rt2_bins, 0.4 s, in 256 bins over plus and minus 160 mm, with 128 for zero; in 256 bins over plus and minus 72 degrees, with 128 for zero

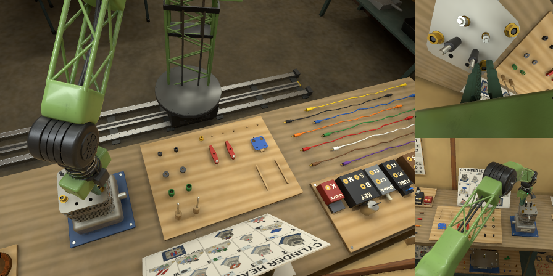R 1083 -250 191, 0 0 -100, -92 40 0, 13. Base. Camera 1339 -40 864, -53 9 -85, 4 100 9

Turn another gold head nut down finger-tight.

0 128 128 127 128 128 125 255 128 128 128
